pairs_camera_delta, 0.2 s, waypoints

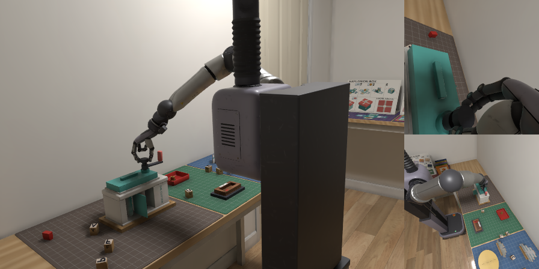R -211 90 1200, 6 97 24, -99 3 10, 26, tips 12 19 105, 20 58 105, 6 57 106, -8 34 56. Base. Camera 552, -5 -97 -23

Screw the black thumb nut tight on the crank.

position x=+0 y=+1 z=+0 rotation rx=+0.8 ry=+14.4 rz=+3.2 grip=-16 thumb thumb_x=+1 thumb_y=+10 thumb_z=-2 index index_x=+0 index_y=-3 index_z=+0 middle middle_x=-1 middle_y=-4 middle_z=-2 ring ring_x=+0 ring_y=+0 ring_z=-1 | base forward=+0 left=+0 turn_left=+0.0
